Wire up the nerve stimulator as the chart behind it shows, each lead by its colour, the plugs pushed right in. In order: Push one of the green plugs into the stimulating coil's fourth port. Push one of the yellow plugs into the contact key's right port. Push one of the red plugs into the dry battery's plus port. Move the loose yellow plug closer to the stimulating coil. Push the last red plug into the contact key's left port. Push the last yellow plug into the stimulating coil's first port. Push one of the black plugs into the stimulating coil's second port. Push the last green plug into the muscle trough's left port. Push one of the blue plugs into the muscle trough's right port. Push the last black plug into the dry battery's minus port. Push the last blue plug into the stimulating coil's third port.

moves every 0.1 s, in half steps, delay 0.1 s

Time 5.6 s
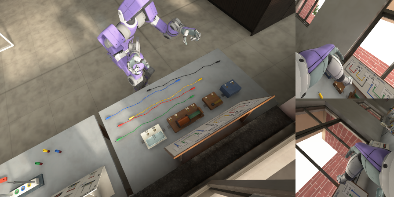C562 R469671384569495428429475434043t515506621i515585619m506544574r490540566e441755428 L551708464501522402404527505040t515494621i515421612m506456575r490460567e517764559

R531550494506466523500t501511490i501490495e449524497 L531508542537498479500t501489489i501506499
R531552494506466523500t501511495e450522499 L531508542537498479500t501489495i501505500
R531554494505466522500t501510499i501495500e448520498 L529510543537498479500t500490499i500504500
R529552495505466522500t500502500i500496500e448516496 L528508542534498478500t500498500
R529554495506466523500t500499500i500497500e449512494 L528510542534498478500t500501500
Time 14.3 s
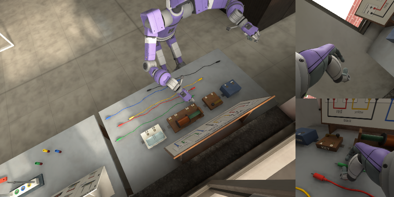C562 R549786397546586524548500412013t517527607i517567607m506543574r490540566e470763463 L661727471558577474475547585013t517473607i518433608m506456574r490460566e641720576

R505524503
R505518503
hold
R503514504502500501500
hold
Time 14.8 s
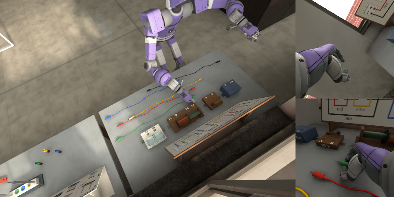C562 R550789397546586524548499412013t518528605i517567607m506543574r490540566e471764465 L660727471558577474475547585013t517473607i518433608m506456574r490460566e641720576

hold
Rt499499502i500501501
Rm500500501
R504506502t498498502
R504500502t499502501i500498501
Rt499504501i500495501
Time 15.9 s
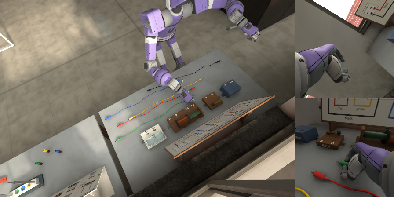C562 R550789398546586524548499412005t518532606i518560608m506543575r490540566e471764465 L661727471558577474475547585013t517473607i518433608m506456574r490460566e641720576

Rt500499500i500499500
R499504502t500502499i500497498m500500498r500500499
R499498502t500506497i501494496m500500497r500500497
R499490502t500509496i501492495m500500497
R500472500t500506497i501494497m500500497r500500497
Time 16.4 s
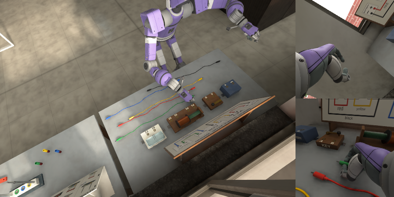C562 R550789398546586524548500412002t518533606i519557607m506543573r490540565e471764465 L661727471558577474475547585013t517473607i518433608m506456574r490460566e641720576

R500456500t500504498i501495498m500500497r500500497
R498454499t501503499m500500497
R498460499i501495498m500500497r500500497
R500478500m500500497
Rm500500497r500501497
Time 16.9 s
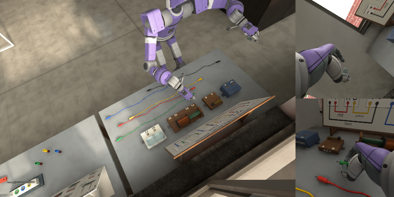C562 R550780398546586524547500412001t518534606i519557608m506544568r490540560e470762462 L661727471558577474475547585013t517473607i518433608m506456574r490460566e641720576

hold
Rm500501498
R498500499t500503498m500501498r500501499
R495494497495498502500
R488484494489498503500r500501499
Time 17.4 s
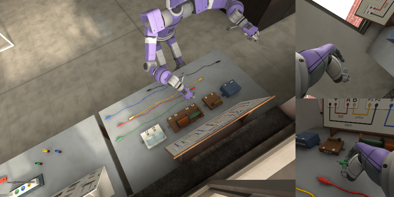C562 R550779398546586524548500412002t518534606i519557608m506545564r490542557e471762462 L661727471558577474475547585013t517473607i518433608m506456574r490460566e641720576

R479474489479494505500i501494497r500501499
R471464485471492508500m500501499
R466462483466490510500
R465464485463490510500
R465468485463490510500
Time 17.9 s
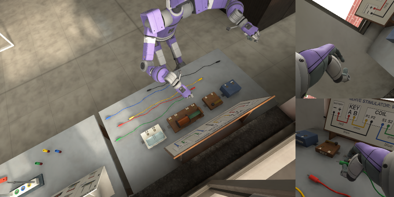C562 R543772394539592507554483417002t518534606i519557608m506545563r490543556e465760461 L661727471558577474475547585013t517473607i518433608m506456574r490460566e641720576

R463470484463490510500
R463472484463490510500
R463472484462490512500
R462476483463490510500
R463476481463490510500
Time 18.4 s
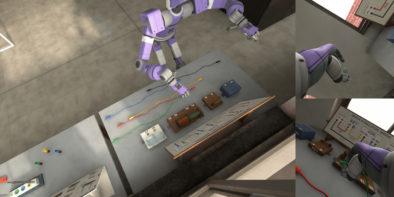C562 R534764389530593478563464431002t518534606i519557608m506546563r490543556e455757463 L661727471558577474475547585013t517473607i518433608m506456574r490460566e641720576

R461480480463490510500
R461480480463490510500
R460482482463490510500
R458482481463488510500
R457484478463488510500
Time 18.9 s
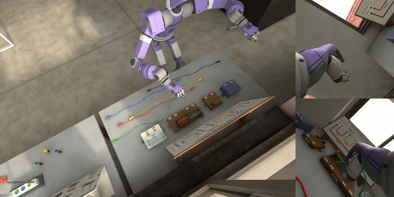C562 R523758383525584452572451452002t518534606i519557608m506546563r490543556e444754466 L661727471558577474475547585013t517473607i518433608m506456574r490460566e641720576

R456486476465490511500
R454488472466488514500
R448488469468486519500
R444492465473486522500
R440494458476484526500e463426484
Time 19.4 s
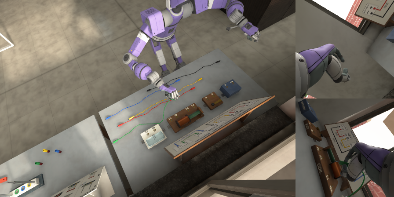C562 R511754375522569431583450476002t518534606i519557608m506546563r490543556e432744467 L661727471558577474475547585013t517473607i518433608m506456574r490460566e641720576

R439500449477484528500
R441504443478484529500
R457514442478484529500t500504498
R473524439477484531500
R497538440477484531500
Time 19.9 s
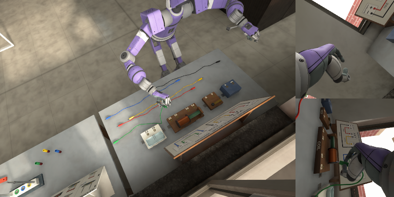C562 R497756361516559421595470497002t518534606i519557608m506546563r490543556e430734463 L661727471558577474475547585013t517473607i518433608m506456574r490460566e641720576

R517542444478484529500t500505497i501493496
R538544452480486526500t501506497i502492496
R550544458483488525500t501508496i502491495
R546534472486492518500t501509496i502490495
R536526482492496512500t501510495i501489494
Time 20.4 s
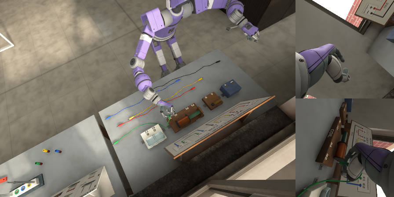C562 R505766348514549414599493512002t518534606i519556608m506546563r490543556e447742454 L661727471558577474475547585013t517473607i518433608m506456574r490460566e641720576

R518512491t501508496i501491495
R508504497499500502500t501505498i501494497
Rt501504498i501495498
hold
hold
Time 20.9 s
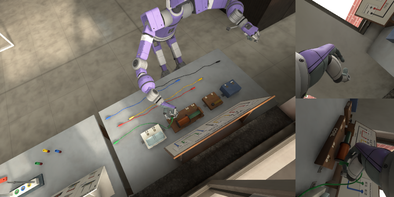C562 R508768346513547413599497513002t518534606i519556608m506546563r490543556e453743452 L661727471558577474475547585013t517473607i518433608m506456574r490460566e641720576

Ri501495497
R500502500
R500508500
R497514501
R497520501498498499500
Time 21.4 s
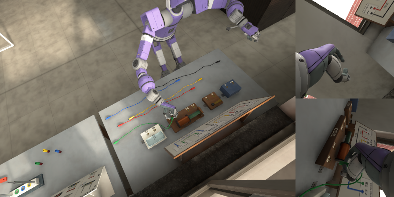C562 R508769346513547413599497513002t518534606i519557608m506546563r490543556e453743452 L661727471558577474475547585013t517473607i518433608m506456574r490460566e641720576

R497524501
R499524502498500499500
R500516500
R500512500
R500508500
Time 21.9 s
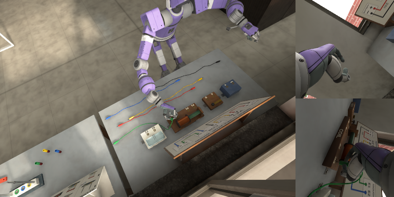C562 R508774346514546412599496514002t518534606i519557608m506546563r490543556e454746453 L661727471558577474475547585013t517473607i518433608m506456574r490460566e641720576

Ri501494497
hold
Ri500495497
hold
Rt501505497i501493496
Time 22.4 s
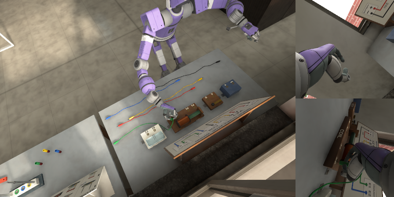C562 R508775347514546412599496514002t518534606i519557608m506546563r490543556e455746453 L661727471558577474475547585013t517473607i518433608m506456574r490460566e641720576

R500504500t502509495i502489494m500499501r500500501
R498508499t502513493i503487492
R498514499t502514492i503486491
R498518499t503517490i504483489r500500499
R498518499t503520488i504481487m500501499
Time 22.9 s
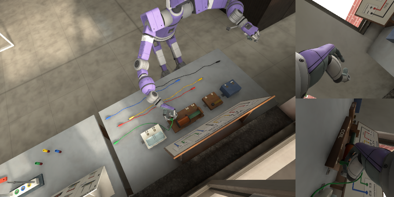C562 R508776347514546412599496514001t517534606i519556608m506545563r490543557e455747453 L661727471558577474475547585013t517473607i518433608m506456574r490460566e641720576

R498522499t504522486i505479484
R498526499t505524484i506477482
R498528499t505526482i506475479
R496526498
R497528496
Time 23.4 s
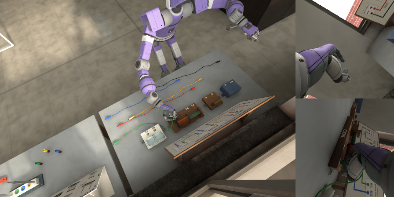C562 R507778346514545412599496514001t517535605i519557608m506545563r490543556e457748454 L661727472558577474475547584013t517473607i518433608m506456574r490460566e641720576

R499528497
hold
hold
R498518499
R498510499
R500502500
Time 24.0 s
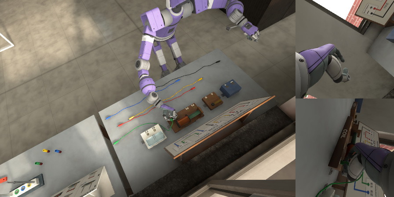C562 R507778346514545412599496514000t516536605i518557608m506545563r490543556e457748453 L661727472558577474475547585013t517473607i518433608m506456574r490460566e641720576

R500494500
R500494500
Rt504524483i506475480
Rt503520486i505478484m500500499r500501499
Rt502517489i504481487
Rt501514492i503484490
R498496499t500505497i501494497r500499500
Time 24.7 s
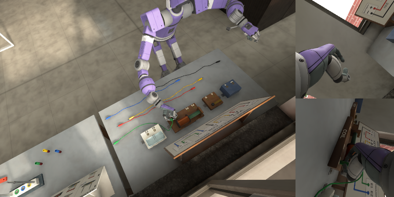C562 R507777346514546412599496514001t518536606i519557608m506545562r490544555e456748454 L661727471558577474475547585013t517473607i518433608m506456574r490460566e641720576

Rt500499500i499500500m500500501r500499501
Rt500499500i500501500
Rt500498500i500501500
Rt500498499i500501499
Rt499494500i499506499m500499502r500499501
Rt500493501i499509499m500499505r500499505
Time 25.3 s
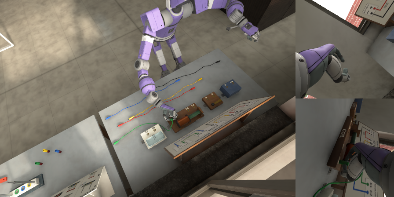C562 R507777346514545412599496514005t518533606i518560608m506545563r490543556e456747454 L661727471558577474475547585013t517473607i518433608m506456574r490460566e641720576

Rt500496501m500500506r500499505
Ri500503500m500500506r500499505
Rm500500505r500499505
R501500503i500499500m500499505r500499504
R499498506r500499503e488496501
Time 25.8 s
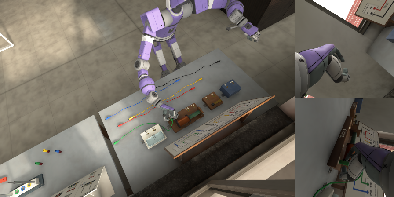C562 R507777346514546412599496514014t518527606i518568608m506544571r490541563e456747453 L661727471558577474475547585013t517473607i518433608m506456574r490460566e641720576

R497492514e474494507
R497480523
R499460538502500496500
R501442546505502494500
R509432554512504486500
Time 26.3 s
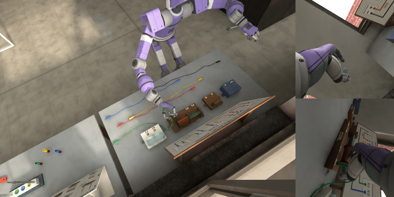C562 R507773351514546412599496514013t518527606i517567608m506544574r490540566e448746456 L661727471558577474475547585013t517473607i518433608m506456574r490460566e641720576

R517430558517506480500
R524436559521506472500
R527442561524508470500
R530452560525510468500
R534458562525510468500
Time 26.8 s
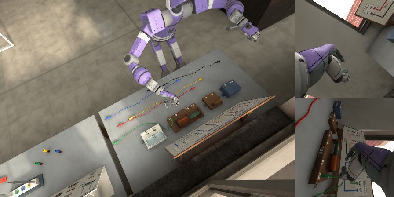C562 R511757366519555419597477506013t518527606i517567608m506544574r490540566e435738461 L661727471558577474475547585013t517473607i518433608m506456574r490460566e641720576

R538466562525508468500
R543470565525508468500
R545476566527508469500
R545482566527510469500
R544486563526510471500
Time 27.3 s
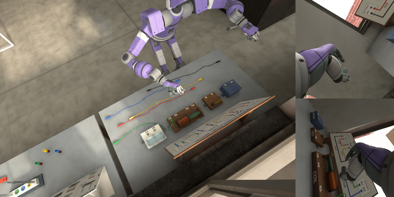C562 R521748382529566430587451491013t518527606i517567608m506544574r490540566e432740465 L661727471558577474475547585013t517473607i518433608m506456574r490460566e641720576

R544490563528510472500
R543494558530510477500
R542500555534510481500
R540502549537508485500
R539504547538506488500
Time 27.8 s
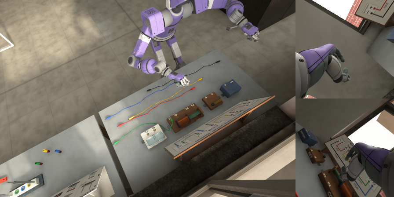C562 R533746398539574445573439469013t518527606i517567608m506544574r490540566e441755471 L661727471558577474475547585013t517473607i518433608m506456574r490460566e641720576

R537508546539506490500
R536512543539506493500
R535516541539506493500
R534518540538506492500
R534522540539508490500
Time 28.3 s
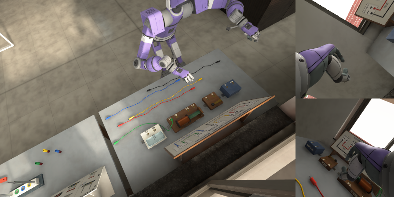C562 R542749411543585470565448445013t518527606i517567608m506544574r490540566e452762470 L661727471558577474475547585013t517473607i518433608m506456574r490460566e641720576

R534526540540508491500
R533530537540506491500
R531532532538506492500
R529538531538506492500
R528542528539506493500
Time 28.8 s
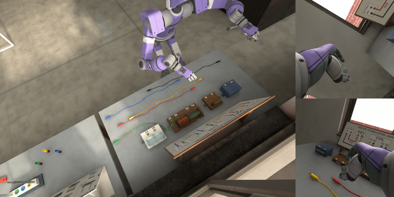C562 R551756421549587497557465426013t518527606i517567608m506544574r490540566e461767472 L661727471558577474475547585013t517473607i518433608m506456574r490460566e641720576

R524548523540506491500
R520548519538506492500
R517550515538508492500
R514548512535506493500
R509538509525504495500
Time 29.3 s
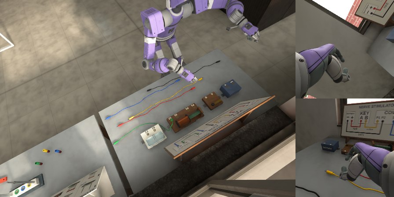C562 R557767428555580523551489415013t518527606i517567608m506544574r490540566e467771477 L661727471558577474475547585013t517473607i518433608m506456574r490460566e641720576

R504526505517504497500
R503512504508502497500
hold
R500500500500500500500
hold
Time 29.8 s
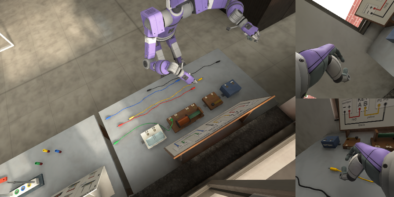C562 R558773430558574533549500413013t518527606i517567608m506544574r490540566e468773480 L661727471558577474475547585013t517473607i518433608m506456574r490460566e641720576

R503502499
R514512507497500505500
R529524515495502511500
R548540525490504520500
R560550528486504522500
R553552527488502519500
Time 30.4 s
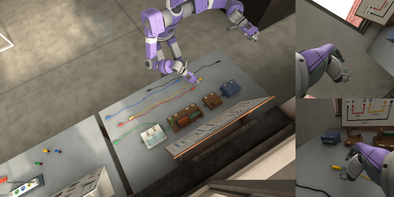C562 R565780433551581528547501412013t518527606i517567608m506544574r490540566e473774480 L661727471558577474475547585013t517473607i518433608m506456574r490460566e641720576

R536546518494502512500
R521536511
R511524505t500502500i500497500
R504514502t500505500i500495500
R500510500
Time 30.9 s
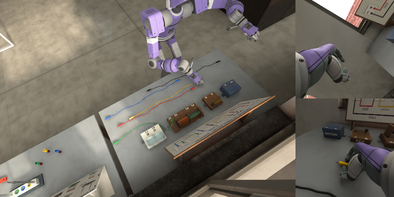C562 R572789436545586524546501411011t518528606i517566608m506544574r490540566e479776484 L661727471558577474475547585013t517473607i518433608m506456574r490460566e641720576

Ri501495500
Ri501495500
Rt499502500
Rt499502500i500496500
Rt499499500i500496500
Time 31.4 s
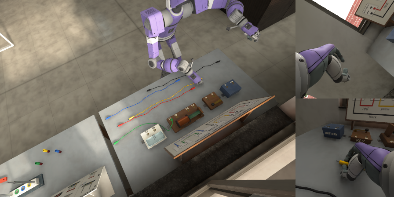C562 R572789436546586524546500411004t518532606i519559607m506544574r490540566e479776484 L661727471558577474475547585013t517473607i518433608m506456574r490460566e641720576

Rt499500500i500499500
R498498499t500504498i501497498m500500498r500500499
R497490501t500508496i501494496m500500497r500500497
R500472500m500500497
R500458500t500503499i500497499m500500497r500500497
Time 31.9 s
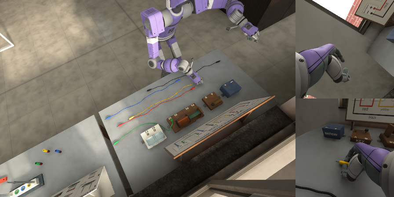C562 R572788436545586524546501411001t518534605i519557607m506544572r490540564e479776484 L661727471558577474475547585013t517473607i518433608m506456574r490460566e641720576

R500454500t500501500i500498499m500500497r500500497
R500462500m500500497
R500476500m500500497r500500497
Rt501503499i501495498m500500497
hold
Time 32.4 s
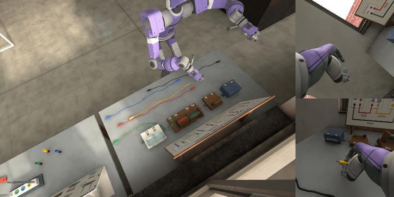C562 R572779436546586524546501411002t518534606i518558607m507544567r490540559e482775480 L661727471558577474475547585013t517473607i518433608m506456574r490460566e641720576

Rm500501498r500501498
hold
R500500500497500501500
R500494500494498504500t500504498i501495498m500500499r500502499
R498486499488498505500
R496472495480496508500m500500499
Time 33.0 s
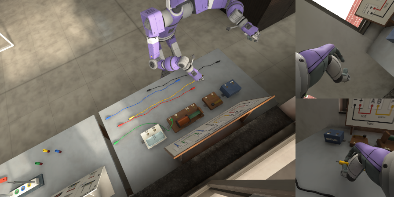C562 R572779436545587523547499412002t518534606i519557608m507545564r490542557e482774480 L661727471558577474475547585013t517473607i518433608m506456574r490460566e641720576

R493464492471494512500
R494462490466492514500
R494464490464492518500
R494466490464494518500
R495464488462494517500
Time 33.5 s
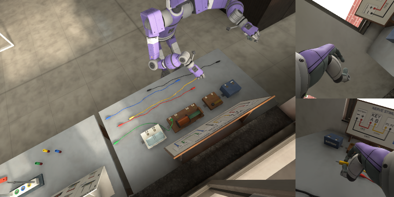C562 R570771434534594503552483416002t518534606i519557608m507545563r490543556e481772475 L661727471558577474475547585013t517473607i518433608m506456574r490460566e641720576

R495468484463492515500
R496468482463492515500
R495472479464492518500
R496474478464492518500
R497476476462492517500
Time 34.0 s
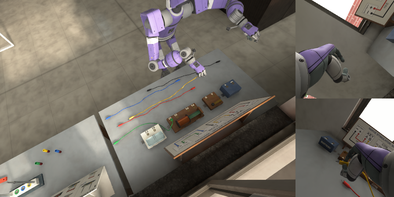C562 R568763429521594473561466428002t518534606i519557608m507545563r490543556e481768468 L661727471558577474475547585013t517473607i518433608m506456574r490460566e641720576

R497478476463492515500
R498478472463492515500
R498482470465492516500
R498486468464492518500
R498488463463492519500
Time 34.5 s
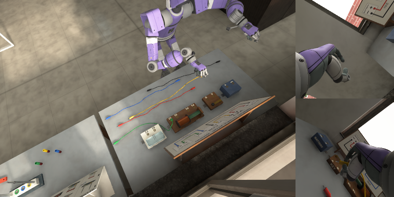C562 R567757421511583446571455446002t518534606i519557608m507545563r490543556e478764463 L661727471558577474475547585013t517473607i518433608m506456574r490460566e641720576

R501492458467490521500
R505494451470490523500
R508500444477488528500
R511506438479486532500
R514512437484486532500t501505498i501495497m500500499r500500499
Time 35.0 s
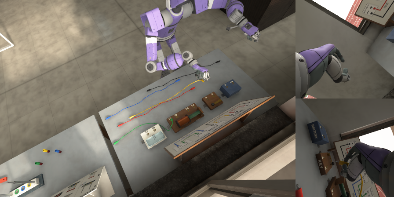C562 R568754408502566425584458465002t518534606i519557608m507545563r490543556e476758457 L661727471558577474475547585013t517473607i518433608m506456574r490460566e641720576

R517520439485486533500t501506497i501493496e510462467
R520526443485486535500t501507497
R523532446485486535500t501508496i501492495
R528540454485488533500t501509496i502491495
R533542458485490529500t501510495i502490494
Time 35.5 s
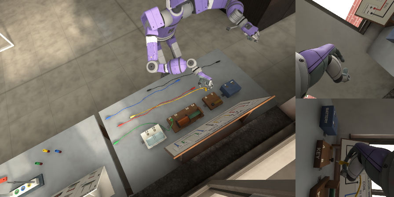C562 R572759393493554416596482481001t518534606i519557607m507545562r490543555e479750450 L661727471558577474475547585013t517473607i518433608m506456574r490460566e641720576

R530538468489492521500
R521528477494494512500t501511495
R511516488
R504504497t501507497i502492496
Rt501504499i501495498
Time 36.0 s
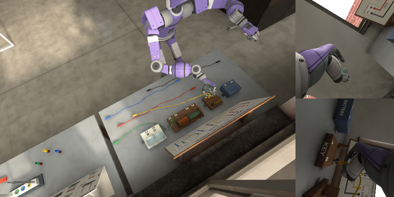C562 R578767385490545411599497487001t518535606i519557607m507545562r490543555e487748449 L661727471558577474475547585013t517473607i518433608m506456574r490460566e641720576

hold
hold
hold
hold
hold
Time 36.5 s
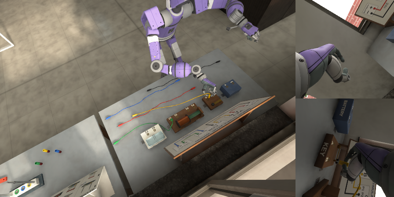C562 R578767385490545411599497488002t519534607i519557608m507545562r490543555e487748449 L661727471558577474475547585013t517473607i518433608m506456574r490460566e641720576

R500508500
R500516500
R501522498499500502500
R500524500
R500522500
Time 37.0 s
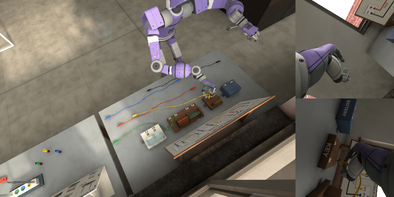C562 R578770385490545411599498488002t519534607i519557608m507545562r490543555e487749449 L661727471558577474475547585013t517473607i518433608m506456574r490460566e641720576

R498518499
R500512500
R500508500
Rt500506498i501494497
Rt501507497i501493496
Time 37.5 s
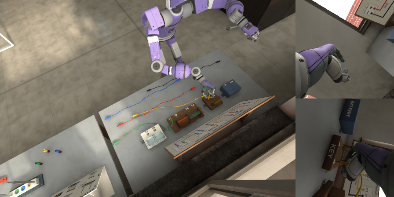C562 R578773385490545411599497488002t518534606i519557608m507545562r490543555e487750450 L661727471558577474475547585013t517473607i518433608m506456574r490460566e641720576

Rt501508497i501492496
Rt502509496i502491495
Rt502510495i502490494
R500500500t502511495i502489494
R500496500
